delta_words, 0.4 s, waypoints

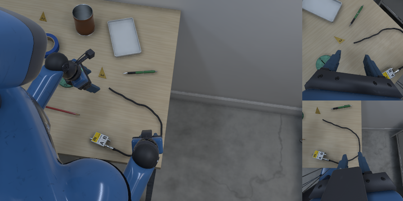R 38 1215 474, 7 82 57, 99 -11 3, 34. L -177 1243 710, 38 89 24, 47 4 -88, 70. Base. Camera 1359, 3 89 45, 100 -4 0

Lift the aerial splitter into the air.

R left 39 down 10 near 2 tipnear 6 ccw 22 L right 14 down 20 near 85 tipnear 2 cw 25 tipleft 1 B500500500
